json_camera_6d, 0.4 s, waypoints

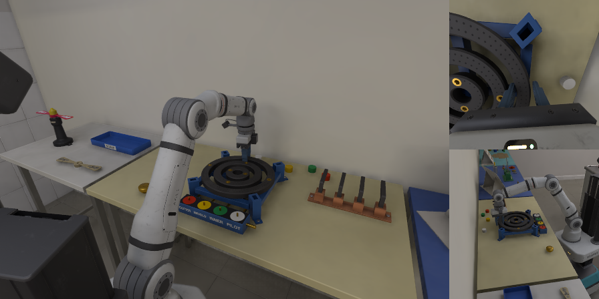R 91 39 1053, 6 90 43, 35 -42 84, 35. Base. Camera 560, -4 -90 -43
{"arm": {"position": [0.091, 0.039, 1.053], "rotation": [-0.936, -0.099, 0.339, 0.348, -0.420, 0.838], "gripper": 0.035}, "base": [0.000, 0.000, 0.000]}

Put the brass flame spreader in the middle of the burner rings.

{"arm": {"position": [0.086, 0.022, 1.043], "rotation": [-0.936, -0.100, 0.338, 0.348, -0.418, 0.839], "gripper": 0.035}, "base": [0.000, 0.000, 0.000]}
